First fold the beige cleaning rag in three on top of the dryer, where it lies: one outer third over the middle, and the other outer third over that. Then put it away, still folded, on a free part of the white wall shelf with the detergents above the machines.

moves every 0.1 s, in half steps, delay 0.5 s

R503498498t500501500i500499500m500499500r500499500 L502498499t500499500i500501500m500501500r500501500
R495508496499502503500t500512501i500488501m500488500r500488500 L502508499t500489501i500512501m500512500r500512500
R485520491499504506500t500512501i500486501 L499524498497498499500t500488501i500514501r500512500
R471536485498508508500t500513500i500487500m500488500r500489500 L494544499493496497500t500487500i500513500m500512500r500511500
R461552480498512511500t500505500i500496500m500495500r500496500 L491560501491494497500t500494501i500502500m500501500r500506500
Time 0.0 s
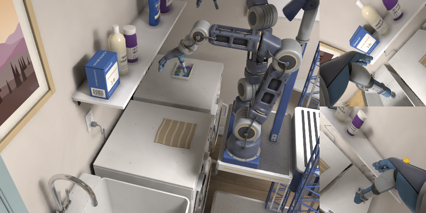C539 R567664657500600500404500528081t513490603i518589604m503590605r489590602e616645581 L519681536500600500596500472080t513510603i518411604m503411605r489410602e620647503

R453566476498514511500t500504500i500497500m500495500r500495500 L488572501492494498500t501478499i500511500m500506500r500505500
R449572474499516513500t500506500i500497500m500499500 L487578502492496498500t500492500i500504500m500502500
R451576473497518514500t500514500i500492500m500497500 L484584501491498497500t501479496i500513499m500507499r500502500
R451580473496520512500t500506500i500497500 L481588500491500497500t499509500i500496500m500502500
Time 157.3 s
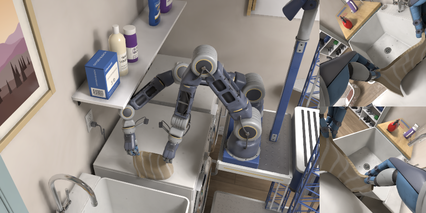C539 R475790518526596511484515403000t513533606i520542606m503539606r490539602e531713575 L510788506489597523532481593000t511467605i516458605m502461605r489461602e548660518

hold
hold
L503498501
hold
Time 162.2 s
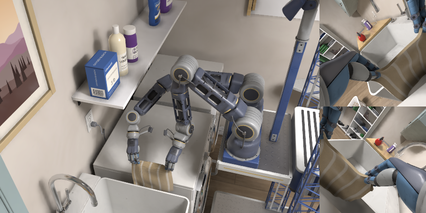C539 R476805518513596474484476404000t513533606i520542606m503539606r490539602e532732598 L513805508477596486532521592000t511468605i516458605m502462605r489461602e531687543

R528554582488500503500 L533556583488500503500
R525552577488500503500 L531554576488500503500
R519546569489500505500 L525546567488500503500
R516534557487500506500 L522536555488500503500
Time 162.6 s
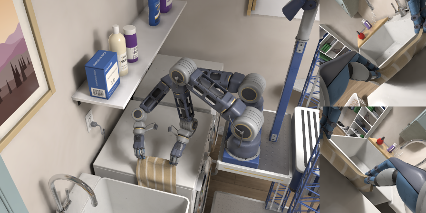C539 R483818539511594468484470406000t513533606i520542606m503539606r490539602e538740615 L521818529476595481531526591000t511468605i516458605m502462605r489461602e532701558

R514524546489500505500 L520526544489500502500
R510514534492500503500 L515516531493500500500
R505506523 L510508519
R502502511 L507502510
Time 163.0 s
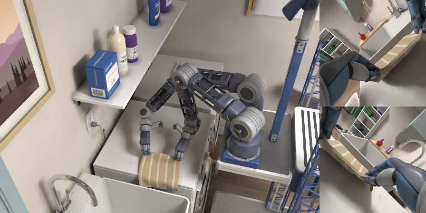C539 R488828554509592461485462409000t513533606i520542606m503539606r490539602e547753625 L525828543473593473530535589000t511468605i516458605m502462605r489461602e537717571

hold
hold
R498498501 L504500499
hold
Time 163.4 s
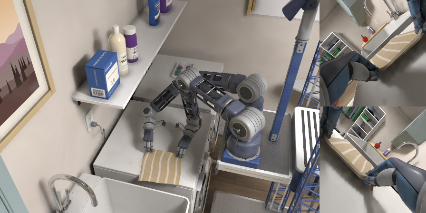C539 R491833562507589454486455412000t513533606i520542606m503539606r490539602e552758629 L528833552472590467530541586000t511468605i516458605m502462605r489461602e540723576

R500496500503500501500 L506498498
R504492499506500498500 L508492494506500498500
R509486499512500497500 L511486491512500497500
R508478490521500496500 L510480482522500493500
R505472478529500493500 L508474476528500491500
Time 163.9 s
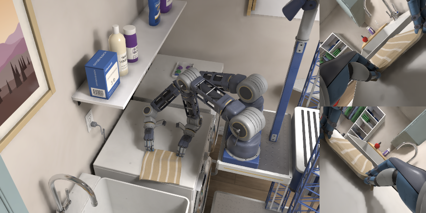C539 R491833563507589454486455412000t513533606i520542606m503539606r490539602e552759629 L528833553472590467530541586000t511468605i516458605m502462605r489461602e541724576

R501470468534500490500 L502472467532500491500
R496472462536500489500 L500474460536500489500
R492478455537500490500 L496478454536500489500
R490486452535500491500 L492486452536500489500e466452427
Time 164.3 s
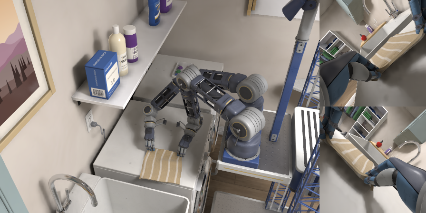C539 R493830562510593465485467407000t513533606i520542606m503539606r490539602e550751630 L530830550474594478531530590000t511468605i516458605m502462605r489461602e539717574

R488494453535500491500 L490496452536500489500e458466418
R486502454537500490500 L491504453536500489500e453480411
R487510458537500490500 L491512458534500490500e449494402
R489518464535500491500 L492520462536500489500
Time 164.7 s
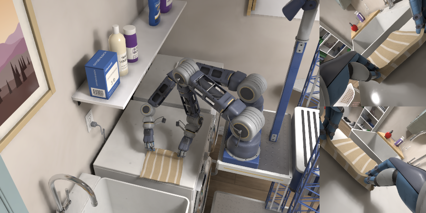C539 R492826555517598487483490402000t513533606i520542606m503539606r490539602e541733619 L529826544481598500533507594000t511468605i516458605m502462605r489461602e534703562

R491522472535500491500 L495524470536500489500
R495524477537500490500 L497526478534500490500
R497524485534500490500 L499526484534500490500
R497524492531500492500 L499526488532500491500
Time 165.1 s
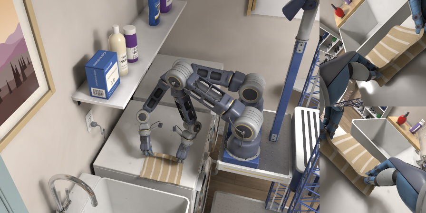C539 R489827546526595516483521404000t513533606i520543606m503540606r490539602e532724597 L526827534490595529532476592000t511467605i516458605m502461605r489461602e524698543

R498520497527500494500 L501520494529500493500
R500516500523500495500 L503516498523500495500
R501510502516500495500 L502510499514502496500
R502506503508500497500 L502506499508502497500
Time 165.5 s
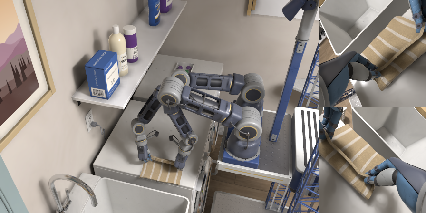C539 R488832542532587537485543411000t513533606i520543606m502540606r490539602e529727576 L526832531497587549529453584000t511467605i516457606m502461605r489461602e515703517

L503502501504500499500
hold
R499498503500498500500
L502500499
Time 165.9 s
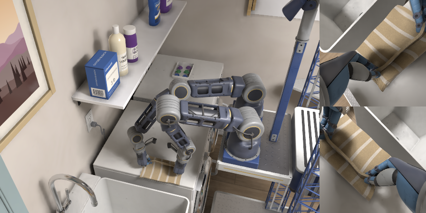C539 R488835542536578551487558420000t513533606i520543606m502540606r490539602e529732565 L525836531501578563526439575000t511467605i516457606m502461605r489461602e513709500

hold
R502498503 L503500501
R503494505 L506494506
R503490508 L507490510
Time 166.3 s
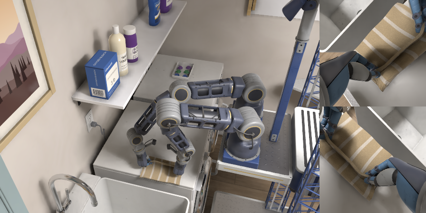C539 R488835541536577552488559420000t513533606i520543606m502540606r490539602e529733564 L525836531501576565526437573000t511466605i516457606m502461605r489461602e513709498

R502492511 L506494513
R502498511 L507500514
R503504508 L505506511
R502506506t502524490 L503506505t504479491
R504502502496500501500t501517493i496491496m501497497r499503500 L504500499496500501500t503485494i501508497m501502498r500497501
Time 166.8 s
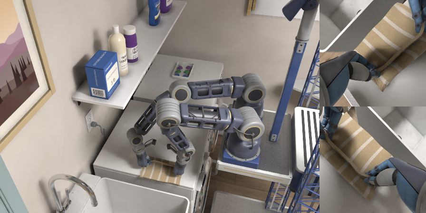C539 R488834542536577552488559420000t513533606i520543606m502540606r490539602e529732564 L526835532501576565526437573000t511466605i516457606m502461605r489461602e514709499

R503494498492500503500t500508496i497496498m501501498r500505500 L506492494492500503500t502494497i501502498m501498499r500494501
R501490494489500505500t500490499i499511500m500514500r500519502 L503490491489500505500t501510500i501489500m501484501r500486500
R499490491486500504500t500500499i500506501m501506500r500506500 L501490490486500504500t501503500i500497499m501493500r500493500
R498490489485500503500t500488499i499516498m501515499r500512500 L497492488486500504500t500514500i500487499m501484499r500486500
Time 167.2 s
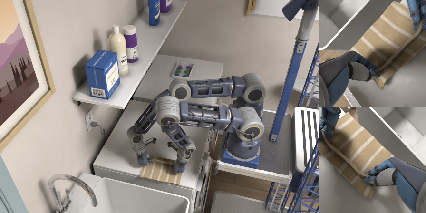C539 R488835543536577552488559420000t513533606i520543606m502540606r490539602e529732565 L526836534501576565526437573000t511466605i516457606m502461605r489461602e513710501

R500492486488500503500t500496500i499505499m501504500r500502499 L496492486486500504500t500505500i500495500m501495499r500495500
R500494486488500503500t500490500i500508499m500509500r500509499 L495494484486500504500t500509500i500491500m500491500r501491500
R498492482486500504500t500494500i500504500 L495492484486500504500m500496500
R499490484486500504500 L496490483488500503500t500504500r500496500
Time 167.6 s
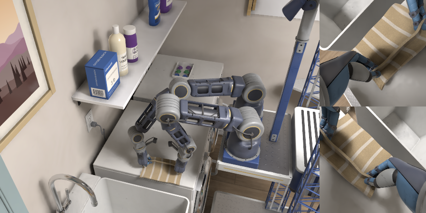C539 R488834542534582546486553416007t513529605i518549606m503549606r489551603e529729569 L527834532499581559527444578007t513471605i517450605m503451606r489451602e513707507

R500490486488500503500 L497490485488500503500i500499500
R502494492492500503500 L499494491492500503500
hold
hold
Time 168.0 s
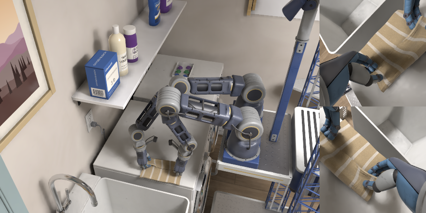C539 R487833538532586539485545412022t513522605i518557605m504557605r489557602e528729572 L525833529497586551529452583023t513478605i518442605m503442605r489442602e515704514

hold
R501498483496500501500t500497500i500503500m500503500r500503500 L500500481497500502500t500503500i500497500m500497500r500497500
R499500462494500502500t500495500i500506500m500506500r500506500 L496500462492500503500t500506500i500495500m500494500r500495500
R499502451492500503500t500495500i500505500m500505500 L492502452491500504500t500505500i500495500
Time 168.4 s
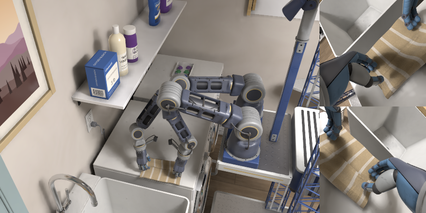C539 R487832536530590532484538409028t513519604i518559605m503559605r489560602e529728574 L525832526495589545530458586028t513481604i518440605m503441605r489440602e515703517

R498504446491500504500t500495500i500505500m500505500r500504500 L489506450492500503500t500505500i500495500m500495500r500495500
R495510453492500503500r500503500 L489512454494500502500
R493518464496500501500 L491516465494500502500
R496522479 L494522480
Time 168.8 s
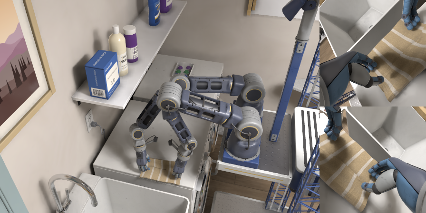C539 R487832532530591530484536408033t512517604i518562605m503562605r489563602e528729573 L524832522494590543530461587033t512483605i518438605m503438605r489437603e515703516

R500524493 L499526491
R502522499 L501522497
R502516499 L502516499502500499500
R503508501 L502508499
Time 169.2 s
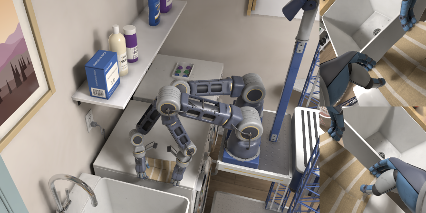C539 R485835521528593525484530406042t512512604i518567605m503567605r489568602e528735568 L521836512493592538531466589042t512488605i518433605m503433605r489433602e514706512

R503502501503500501500t500502500m500499500r501495500 L501502497t500497500r500504500
R503502501504500499500t500508500i500497500m500498500r501494500 L499502496504500499500t500491499i500503500m500501500r500506500
R503502501506500498500t500505500i500496500m500496500r500496500 L500500493506500498500t500494500i500504500m500504500r500504500
R503500501509500496500t500507500i500497500m500498500r500497500 L501500490509500499500t500493500i500503500m500501500r500503500
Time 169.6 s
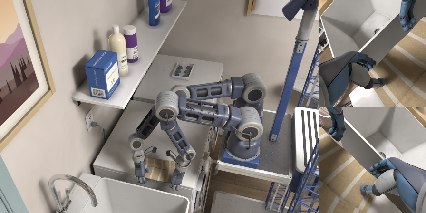C539 R485840520528593525484530406043t513511604i518567605m503567605r489568602e529740566 L521840511493592538531466589044t513489604i518433605m503433605r489432602e512711510

R503500501509500496500t499500500i500498500m500497500r500501500 L499500491511500498500t499500500i500502500m500503500r500500499
R502500499506500498500t500508499i500496499m500498499r500496500 L501500494t500493499i500504500r500503500
Rt500501500i500499500m500499500r500500501 Lt500497500i500501500r500499500
Rt500509499i500496500m500498500r500496500 Lt500492499i500504499m500501500r500504500
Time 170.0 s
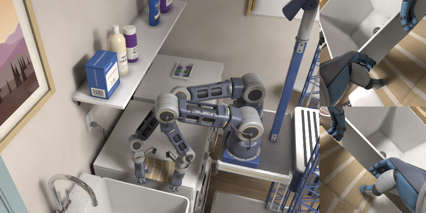C539 R485840520529592528484533407040t513513605i518565605m503565605r490563602e529740564 L521840510494591541530463588040t513488604i518435605m503434605r489437603e512711507

R503500501t500501500i500501500m500500501r500502500 Lt500499500i500501500r500499500
Lt500498500i500498500r500498500
Rt499500500i500502500m500501500r500503500
Rt499503500i500499500m500498499r500494500 L501500502502500499500t500497500i500501500r500505500
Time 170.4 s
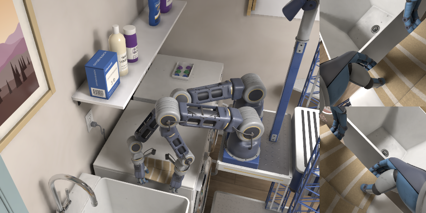C539 R484840520531590532484538409032t513516604i518560605m503562605r490560602e529741561 L520840509495589545530458586034t513485604i518440605m503437605r489440602e513711501

R503500505504500499500t500509499i500495500m500496499 L503498505504500499500t500491499i500506500m500502500
R503496505t499505500i500496500m500495500r500496500 L503496505t499495500i500504500m500505500r500504500
R504492502t499501500i500501500m500501500r500498500 L503492505t500495500i500503500
R503490501497500499500t500506499i500498500m500499500r500498500 L502488503497500499500t500496500i500504500m500505500r500503500
R500484500496500501500t500504500i500496500m500495500 L503484501496500501500t500496500m500505500
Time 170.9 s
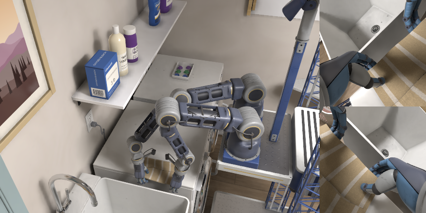C539 R484840520531589533484539409032t513516604i518561605m503561605r490559602e529741561 L520840509496589546530457585034t513485604i518439605m503437605r489440602e513711500

R501482502495500503500t500504500i500496500m500495500r500496500 L503484501t500496500i500504500m500505500r500505500
R501486502t500503500i500496500m500495500 L502488503497500502500t500496500i500503500m500504500
R502492503494500502500t500503500i500496500m500495500r500495500 L502490503494500502500t500496500i500505500m500505500r500506500
R502494503491500501500t500503500i500496500m500495500r500495500 L504492502492500503500t500496500i500505500m500505500r500506500
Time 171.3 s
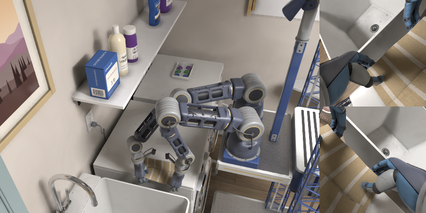C539 R485839521531589533485539409024t513522604i518558605m503559605r490555602e529740561 L521839510496589546530457585023t513479604i518444605m503443605r489444602e513709501

R502494503492500503500t500503500i500496500m500495500r500495500 L504496502492500503500t500496500i500505500m500505500r500506500
Rt500504500i500496500m500495500r500495500 L503500501494500502500t499496500i500505500m500505500r500506500
R501498502497500502500i500496500m500495500r500495500 Lt499496500i500505500m500505500r500506500
Rt500504500i500495500m500495500r500494500 L503498501498500501500t500496500i500505500m500505500r500506500
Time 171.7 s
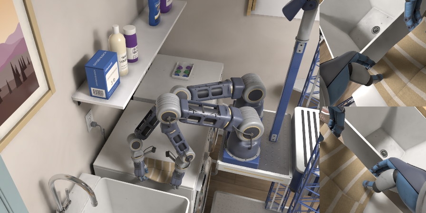C539 R485836521530591530484536408016t513525604i518554605m504553605r490551602e529737564 L521837510495590543530460587014t513475604i518448605m503448605r489449602e514707504

Rt499504500i500495500m500495500r500494500 Lt500495500i500506499m500505500r500505499
Rt499504500i500495500m500495500r500495500 Lt500495500i500506499m500505500
Rt500504500i500495500m500495500 Lt500494500m500505500
Rt500506500i500494499m500495500 Lt500493499
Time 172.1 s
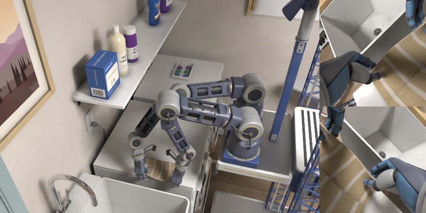C539 R484836521528592527484532407006t513529604i518549605m504547605r490545602e529736566 L521836510494592540531464588003t512470604i518454606m503455605r489457603e513707508

Rt500507500i500494498m500496499 Lt501491497i499505498m500503498
Rt500510497m500495497 Lt502482494i499510496m501505497
Rt501519493i499489496m501492496 Lt503476490i498514494m501507496
Rt502525489i498486494m501490495 Lt502475489
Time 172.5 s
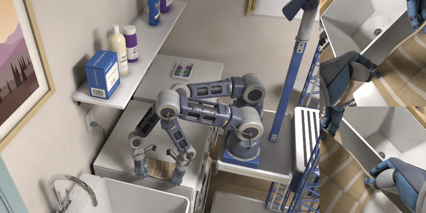C539 R484836521528592526484531407000t513530605i518544606m503542607r489539603e528736567 L521836510493592539531465588000t512469606i518459605m503460606r489461602e513707509

hold
Rt502525489i497487494
hold
R502496499 L502496499
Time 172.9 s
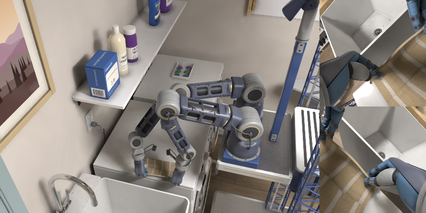C539 R484836521528592526484532407000t513532606i519542605m503541607r489538603e528736567 L521836510493592539531465588000t513468606i519460605m503462605r489461602e513707509

R502492499m502492495 L502492496
R501486502497500499500 L503486498497500499500
R503476508491500501500 L503476505492500503500
R504468514486500504500 L504468514486500504500
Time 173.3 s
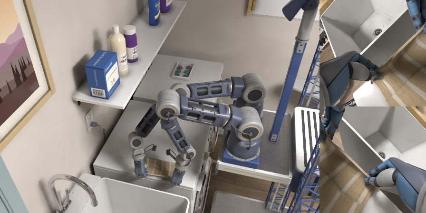C539 R484836521528592526484532407000t514533605i520541605m502540607r489538603e528736567 L521836510493592539531465588000t513467605i518460605m503462605r489461602e513707509

R504464521480500506500 L506464520480500506500
R507464529474500508500 L509464528472500509500
R511464538468500509500 L513466537468500509500
R514470543466500510500 L513470544466500510500
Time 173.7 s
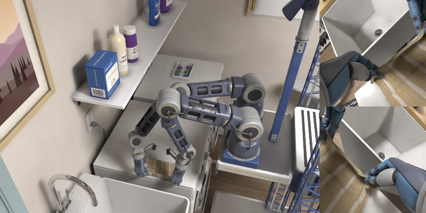C539 R485833522528593524484529406000t514536605i521541605m503537605r489538603e528734569 L521833511493593537531467589000t513467605i518460605m503462605r489461602e515704512

R515478548464500511500 L513476549464500511500
R516486549463500510500 L516484549464498511500
R515494552463500510500 L516494549464498511500
R513502549465500509500 L515502548464500511500
